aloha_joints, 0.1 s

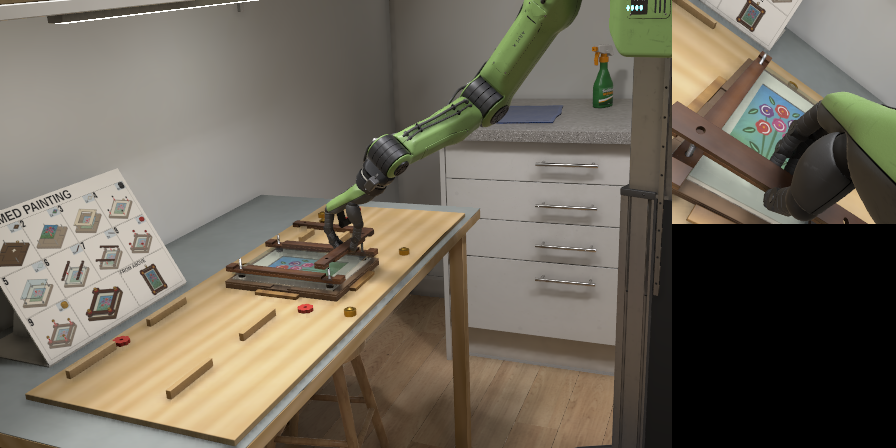R joints -3 37 82 -70 78, 403 -517 97, 0 -2 -100, 29 -96 2, 19, tips 16 28 125, 24 62 126, 6 62 125, -11 44 55. Torso joints 887. Base. Camera 1517 632 648, -66 -69 -30, -71 70 -7
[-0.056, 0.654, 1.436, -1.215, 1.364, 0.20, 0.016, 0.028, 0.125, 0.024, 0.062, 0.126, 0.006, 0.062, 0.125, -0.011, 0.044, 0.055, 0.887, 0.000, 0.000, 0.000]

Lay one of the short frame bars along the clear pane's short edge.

[-0.045, 0.646, 1.406, -1.199, 1.354, 0.05, 0.018, 0.044, 0.121, 0.023, 0.054, 0.123, 0.006, 0.055, 0.122, -0.011, 0.044, 0.055, 0.887, 0.000, 0.000, 0.000]
